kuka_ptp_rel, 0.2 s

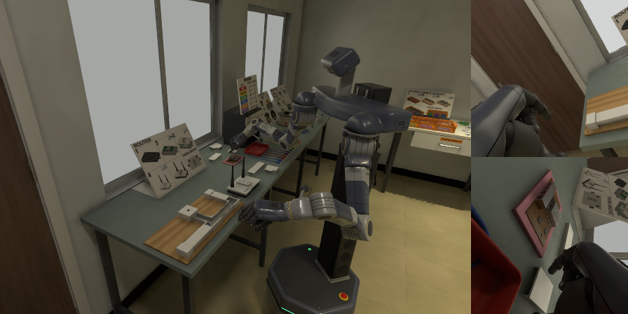R joints 96 45 -35 52 72 -78 -129, 317 -695 780, 39 -44 -81, 74 67 0, 38, tips 15 10 124, 15 83 125, 6 44 74, -10 40 66, -22 39 59. L joints 64 38 -33 93 73 -72 -36, 549 342 977, 45 -30 -84, -79 32 -53, 32, tips 15 -14 125, 15 -79 125, 6 -43 74, -10 -40 66, -21 -39 60. Torso joints 534. Base. Camera 796 1005 1530, -25 -87 -41, -96 27 3

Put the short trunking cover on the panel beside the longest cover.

R: PTP_REL {A1 -0.29, A2 -0.18, A3 0.07, A4 -0.95, A5 0.05, A6 0.55, A7 -0.87}
R: GRIP(38.0)
L: GRIP(32.4)
